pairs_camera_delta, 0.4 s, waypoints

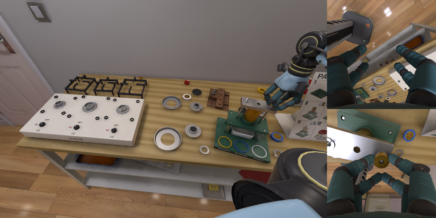R 425 -15 541, 2 74 68, 100 1 -5, 18, tips 18 -17 129, 19 17 131, -19 6 126, -19 -5 126. L -331 151 192, 0 70 72, -74 -48 47, 49, tips 19 33 131, 19 -33 131, -19 -33 131, -19 33 131. Base. Head -29 46. Camera 613, 0 -70 -72

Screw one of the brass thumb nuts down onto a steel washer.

R: position x=-13 y=-5 z=+4 rotation rx=+0.2 ry=+39.1 rz=+40.2 grip=-15 thumb thumb_x=+0 thumb_y=+22 thumb_z=-10 index index_x=+0 index_y=-36 index_z=-22 middle middle_x=+0 middle_y=-20 middle_z=-13 ring ring_x=+0 ring_y=+20 ring_z=-13 | L: position x=+0 y=+1 z=+0 grip=+1 thumb thumb_x=+0 thumb_y=+0 thumb_z=+0 index index_x=+0 index_y=+0 index_z=+0 middle middle_x=+0 middle_y=+0 middle_z=+0 ring ring_x=+0 ring_y=+0 ring_z=+0 | base forward=+0 left=+0 turn_left=+0.0 | head pan=+0.1 tilt=+0.0
